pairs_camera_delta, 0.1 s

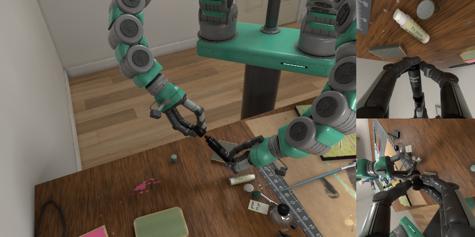R 54 25 802, 67 70 23, -60 34 72, 14, tips 0 -16 144, 12 16 146, -12 15 146. L 150 122 826, -60 34 72, -53 51 -68, 7, tips 0 14 144, 12 2 144, -12 -21 147. Camera 710, -7 -75 -66

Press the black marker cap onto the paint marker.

R: position x=+6 y=+5 z=+1 rotation rx=+0.3 ry=+0.0 rz=-0.6 grip=-14 thumb thumb_x=+0 thumb_y=+28 thumb_z=-15 index index_x=+0 index_y=-24 index_z=-11 middle middle_x=+0 middle_y=-21 middle_z=-9 | L: position x=+0 y=+0 z=+0 rotation rx=+0.0 ry=+0.0 rz=+0.1 grip=-7 thumb thumb_x=+0 thumb_y=-14 thumb_z=-6 index index_x=+0 index_y=-1 index_z=+1 middle middle_x=+0 middle_y=+25 middle_z=-11
